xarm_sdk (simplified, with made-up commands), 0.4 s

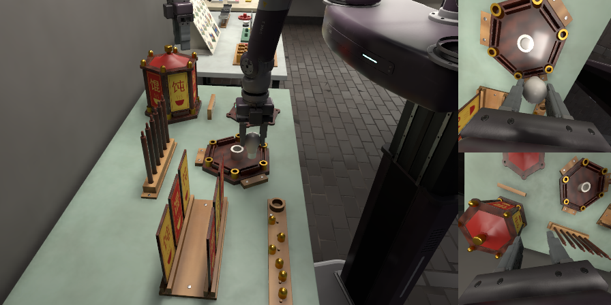R 453 -449 313, 1 0 -100, -24 97 0, 49. L 296 -150 130, 0 1 -100, -99 16 0, 44. Base. Camera 510 582 646, -16 -79 -59, -98 19 1
right.set_servo_cartesian([452.7, -449.3, 312.8, -179.8, 0.4, -165.8])
right.set_gripper_position(443)
left.set_servo_cartesian([295.9, -149.7, 130.1, 179.9, 0.4, -99.3])
left.set_gripper_position(396)
base.move(0.0, 0.0, 0.0)

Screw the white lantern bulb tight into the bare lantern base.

right.set_servo_cartesian([452.5, -449.5, 312.7, -179.8, 0.4, -165.9])
left.set_servo_cartesian([314.3, -223.3, 123.7, 180.0, 0.0, -99.3])
left.set_gripper_position(372)
base.move(0.1, 0.1, 0.0)
